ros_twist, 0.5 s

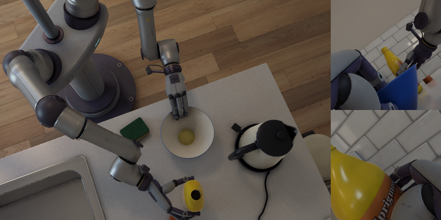R 814 -302 1015, 76 61 -22, 62 -78 0, 96, tips 19 -3 137, 28 110 137, 6 110 136, -17 111 132. L 631 -77 974, 57 -59 -57, -36 45 -82, 3, tips 17 -37 137, 23 -58 139, 5 -54 136, -12 -54 134. Camera 756 -376 2246, -13 22 -97, 86 51 0

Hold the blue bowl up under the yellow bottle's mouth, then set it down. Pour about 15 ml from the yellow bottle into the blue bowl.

right_twist: {linear: {x: -0.012, y: -0.010, z: 0.004}, angular: {x: 0.00, y: 0.00, z: 0.00}}
right_gripper: {position: 0.106}
right_thumb: {thumb_x: -0.008, thumb_y: -0.023, thumb_z: -0.012}
right_index: {index_x: 0.002, index_y: 0.025, index_z: -0.011}
right_middle: {middle_x: 0.000, middle_y: 0.017, middle_z: -0.007}
right_ring: {ring_x: -0.003, ring_y: 0.021, ring_z: -0.009}
left_twist: {linear: {x: -0.008, y: 0.006, z: 0.011}, angular: {x: 0.00, y: 0.00, z: 0.00}}
left_gripper: {position: 0.028}
left_thumb: {thumb_x: 0.000, thumb_y: 0.028, thumb_z: 0.001}
left_index: {index_x: 0.003, index_y: -0.034, index_z: -0.005}
left_middle: {middle_x: 0.000, middle_y: -0.031, middle_z: 0.003}
left_ring: {ring_x: -0.005, ring_y: -0.049, ring_z: -0.001}
